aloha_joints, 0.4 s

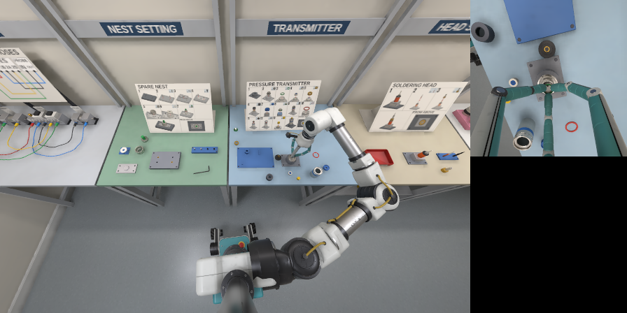R joints 87 70 -68 94 -92 103 -108, 519 -393 935, 0 0 -100, 65 -76 0, 9, tips 0 -11 199, 10 5 199, -10 5 199. Torso joints 273. Base. Camera 129 -17 1777, 44 -5 -90, -11 -99 -1
[1.513, 1.225, -1.184, 1.639, -1.614, 1.802, -1.878, 0.05, 0.000, -0.011, 0.199, 0.010, 0.005, 0.199, -0.010, 0.005, 0.199, 0.273, 0.000, 0.000, 0.000]

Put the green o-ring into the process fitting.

[1.493, 1.239, -1.185, 1.646, -1.609, 1.772, -1.885, 0.03, 0.000, -0.011, 0.199, 0.008, 0.005, 0.198, -0.008, 0.005, 0.199, 0.273, 0.000, 0.000, 0.000]
